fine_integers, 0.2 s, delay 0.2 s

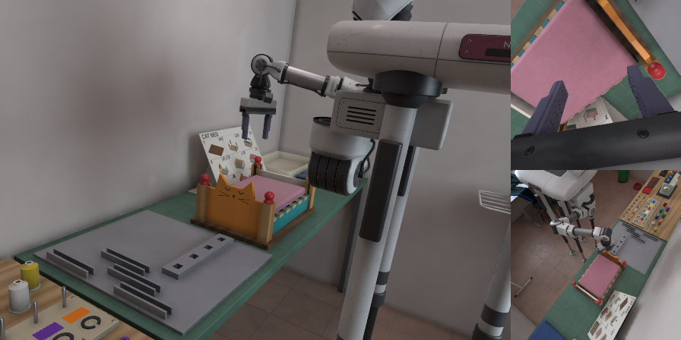R 588 -258 1098, 0 0 -100, 51 86 0, 68. Base. Camera 32 798 1318, 44 -86 -27, -87 -48 10
58819,-25753,109822,8229,30288,24,6800,0,0,0

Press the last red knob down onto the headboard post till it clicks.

53464,-27900,111873,8250,30366,-25,10000,4,1,0
